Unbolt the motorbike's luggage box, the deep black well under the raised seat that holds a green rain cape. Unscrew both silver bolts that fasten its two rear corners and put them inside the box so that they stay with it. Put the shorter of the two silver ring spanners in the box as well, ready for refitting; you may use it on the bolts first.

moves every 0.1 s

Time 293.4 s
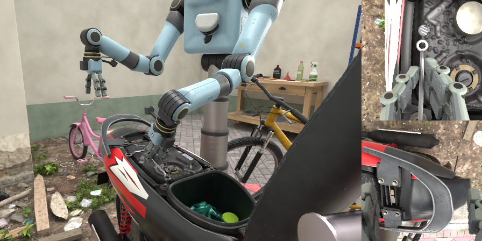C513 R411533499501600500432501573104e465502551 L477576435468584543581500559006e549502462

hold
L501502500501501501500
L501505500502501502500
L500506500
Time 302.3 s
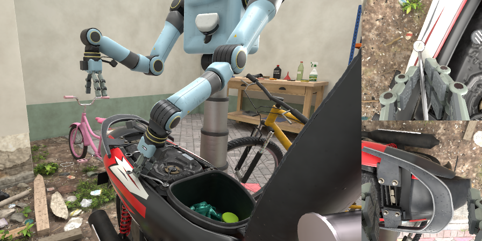C513 R411533499501600500432501573104e465502551 L467585426461588526550496587007e540495457

L497499492501485498500
L497499492501485498500
L498499493501486499500
R500500500 L498499494501489499500
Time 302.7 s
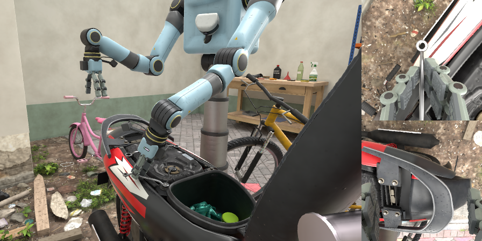C513 R411534499501600500432501573104e465502551 L466585423459589520531493595006e542497459

hold
L500499501500500500500
L502499506499507501500
L503498510499512501500
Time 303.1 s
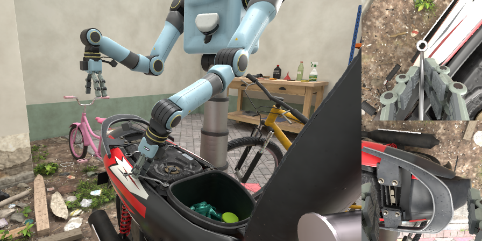C513 R411534499501600500432501573104e465502551 L466584424459589521533493594006e543497460

L503499508499510500500
L501499503499504498500
L500499501499501497500
L500499500499500497500
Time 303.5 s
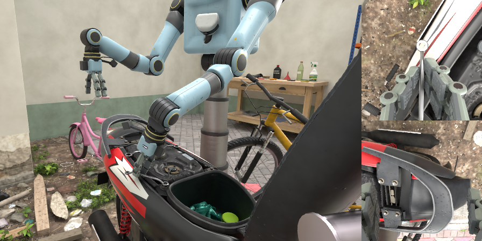C513 R411534499501600500432500573104e465502551 L467584426463590522539494592006e542497460

L500499501499500497500
L499498501499500497500
L499496500
L500495500
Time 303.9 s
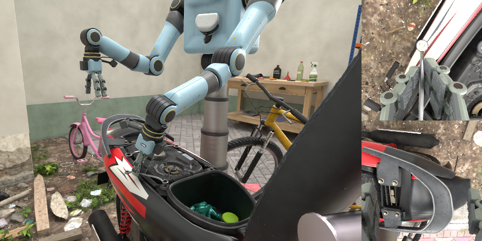C513 R411534499501600500432501573104e465502551 L466583426466592521539494592006e541496461

L501496500
L502496499
L502495499
L502495499
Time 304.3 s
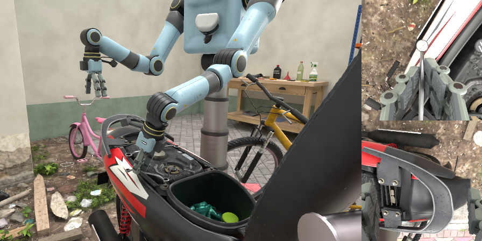C513 R411534499501600500432501573104e465502551 L467581425466592521539494592006e542498462

hold
L501498500
hold
hold
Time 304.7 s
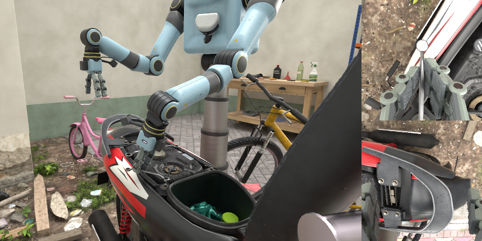C513 R411534499501600500432501573104e465502551 L467581425466592521539494592006e543498462

L501496501
L503492501500501500500
L510490506500506501500
L519490511501511502500
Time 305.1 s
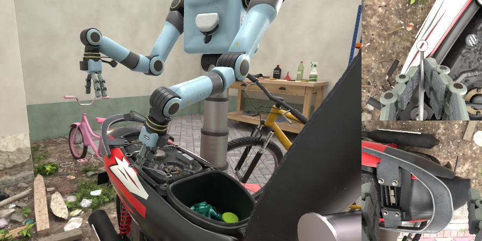C513 R411534499501600500432501573104e465502551 L470577427466591523544494590006e545501464

L530492519501517503500
L538494525501522505500
L542497529502525505500
L544498531502526505500
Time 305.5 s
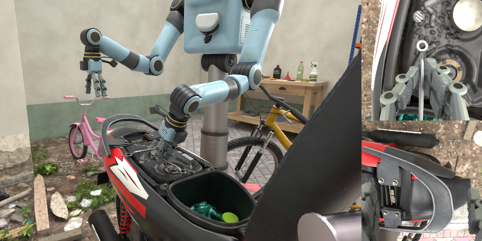C513 R411534499501600500432501573104e465502551 L487575437469589534571498570006e559509471

L544498530502527505500
L544498529502527505500
L542499527502527504500
L541500526501527503500
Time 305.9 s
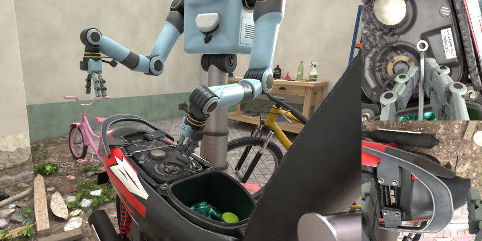C513 R411534499501600500432501573104e465502551 L505574450478586545593503537006e573514478

L539500524501527503500
L538501523501527502500
L538501523500527502500
L538501523500527502500
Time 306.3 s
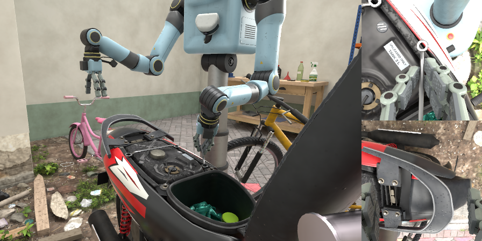C513 R411534499501600500432501573104e465502551 L522575459494586550600508499006e582515484

L537501522500526502500
L535501521500525502500
L531503518501522501500
L525504513501517500500
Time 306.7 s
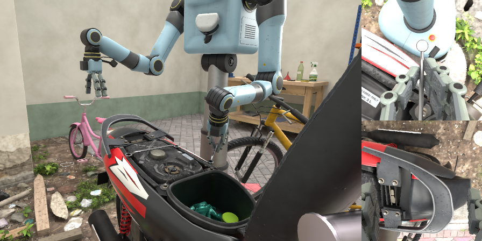C513 R411534499501600500432501573104e465502551 L536576468509586550593511465006e588516492

L517504508501511500500
L509503504501506500500
L504502502
hold
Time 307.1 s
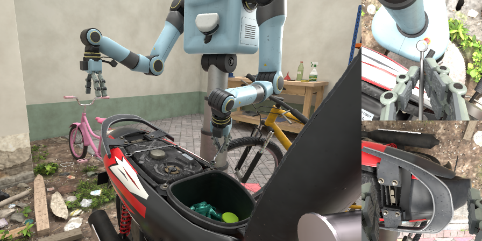C513 R411534499501600500432500573104e465502551 L540577469512586550590511458006e590516495

hold
L500499500
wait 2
L499503500501500499500
L499506499502500499500
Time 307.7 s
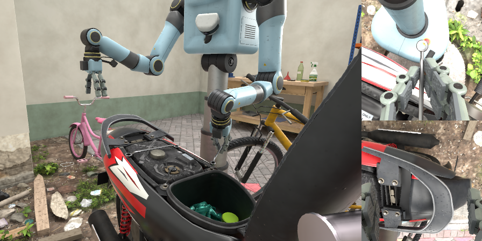C513 R411534499501600500432501573104e465502551 L539577469513586550590511458006e589516494

L499507500
L499507500
L499505501500500500500
L500504501
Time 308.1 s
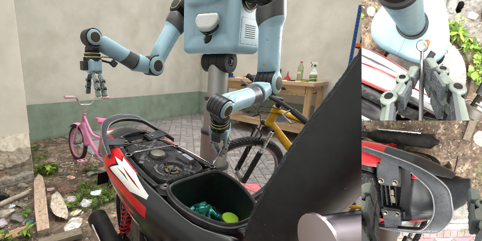C513 R411534499501600500432500573104e465502551 L539580469514585552590511458006e588516493

L501502502
L501501503
L501500503
L501501503499500500500
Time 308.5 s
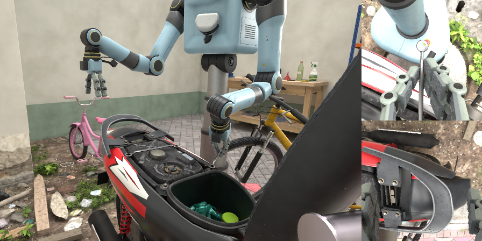C513 R411534499501600500432500573104e465502551 L539581470513585551590511458006e588516494

L500501503
L500501503499500501500
L501503502497501502500
L502505501495502502500
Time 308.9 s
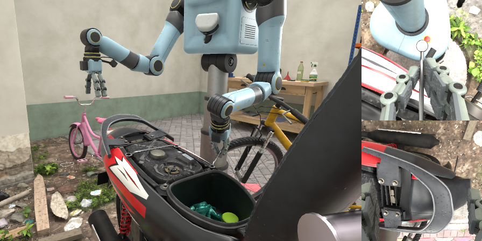C513 R411534499501600500432500573104e465502551 L539582470512587547590511457006e589516496

L502505500495502502500
L502504500496501502500
L500503500497499502500
L498502501499497501500
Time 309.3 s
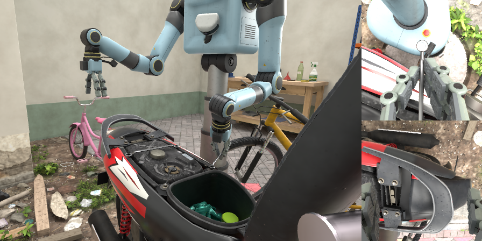C513 R411534499501600500432501573104e465502551 L539584471510590542589511457006e591516499

L498500501
L499500500500499500500
hold
hold
L499500501500499500500
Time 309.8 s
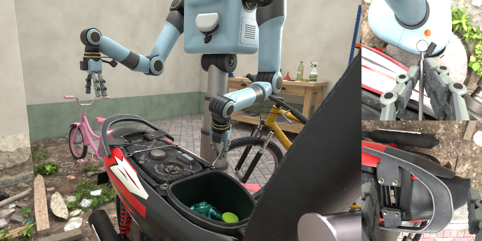C513 R411534499501600500432500573104e465502551 L539584471509590543590511458006e591516499

L498500502500498500500
L498500502500498500500
L498500501500498499500
L498500500500498499500
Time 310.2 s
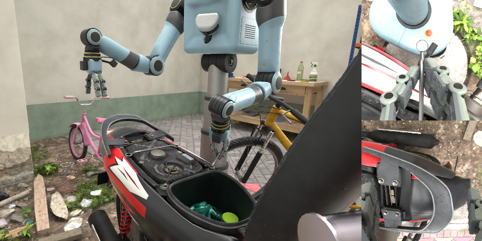C513 R411534499501600500432500573104e465502551 L538585471508590543591511460006e590516500

L498501500501497500500
L498501500501497500500
L498500501500497500500
L498499502500497500500
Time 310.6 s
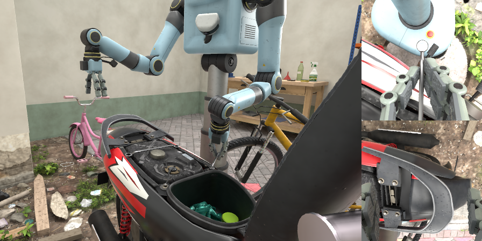C513 R411534499501600500432500573104e465502551 L537585471507589544593510465006e590516499

L497499502500497500500
L497500501501496500500
L497500501501496500500
L498500500
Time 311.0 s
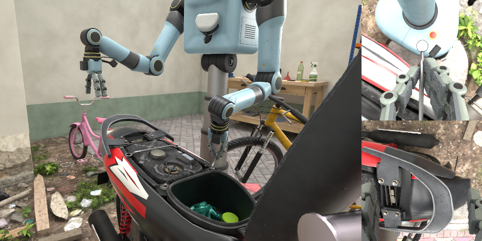C513 R411534499501600500432500573104e465502551 L536585472505589545595510470006e590516499

L499499500500499500500
hold
hold
L497500501500497500500
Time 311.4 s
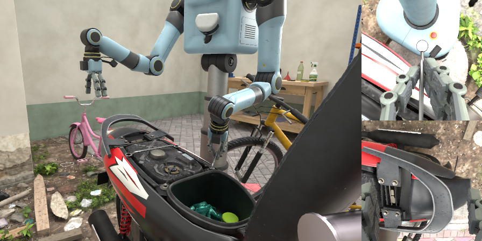C513 R411534499501600500432501573104e465502551 L536585472504589546595510471006e590516499

L493499502500494499500
L492499502500495500500
L493499501500496500500
L492498501499496501500
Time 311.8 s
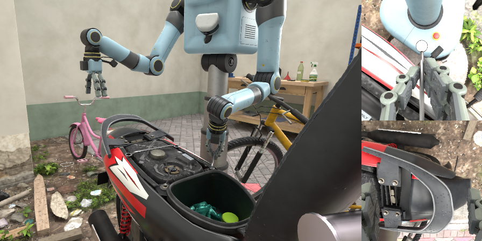C513 R411534499500600500432500573104e465502551 L534585473502589546597509478006e589516500

L491497501499497502500
L489497501499497502500
L487497501500497502500
L485497501500496503500
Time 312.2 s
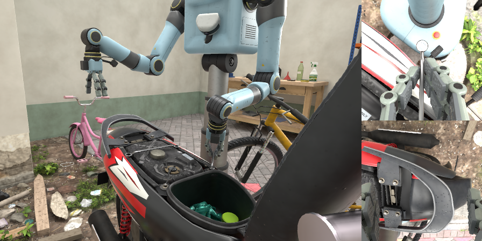C513 R411533499500600500432500573104e465502551 L533585473502590544598507481006e589516500

R499501500 L483496501500496503500
R499501500 L481496501500495504500
R498501501 L478496501500495504500
L476496500501494505500
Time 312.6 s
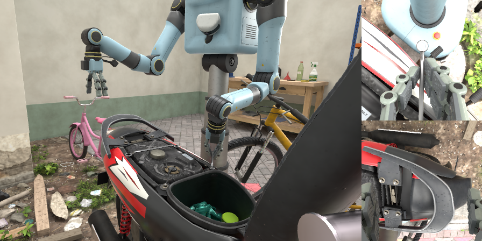C513 R412533499500600500432500573104e465502551 L532585473501590544599506485006e588516501

R497501501 L477496500501495505500
R499501500 L484497499500497504500
hold
R500500500
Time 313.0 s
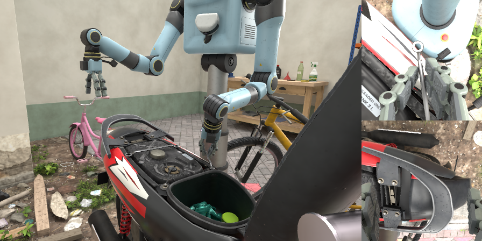C513 R411534500501600500432500573104e465502552 L527584473496589545599509493009e586516500

L497498499
L496498499499502501500
L495498499500495500500
L494498499500488499500
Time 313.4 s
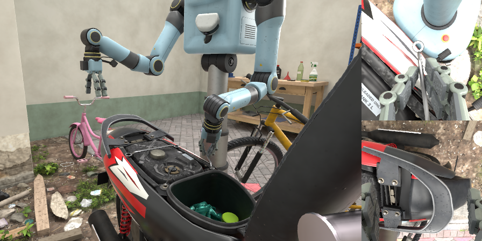C513 R411533500501600500432500573104e465502551 L526584473494589546600508497008e587516500

R500500500 L493498498500486499500
L492498498500485499500
L492499498500486499500
L494499499500489499500
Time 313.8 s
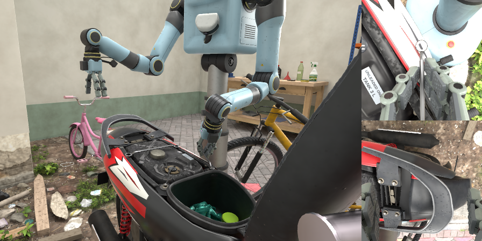C513 R411534500501600500432501573104e465502551 L523584472486588544598505520006e588516500

hold
L502500501500500500500
L507500502500507500500
L511500502499512501500
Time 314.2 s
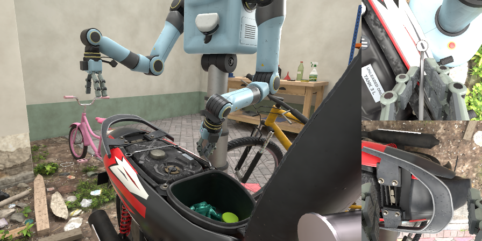C513 R411534499501600500432500573104e465502551 L523584472485589544597505523006e589516500

L508500501498509501500
L503499500497504500500
L500499500497501499500
L500499501497500499500
